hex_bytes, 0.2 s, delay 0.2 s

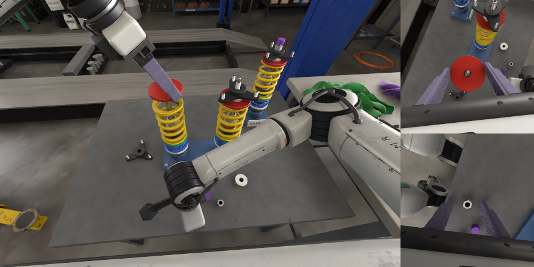R -31 547 112, 0 100 0, -32 0 95, 62. L -81 234 329, 35 91 24, 56 0 -83, 82. Base. Head -3 52. Camera 1283, 0 79 61, 100 0 0

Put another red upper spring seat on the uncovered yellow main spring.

800800800800800800C0B7B48048A18008008006FB800800800800800
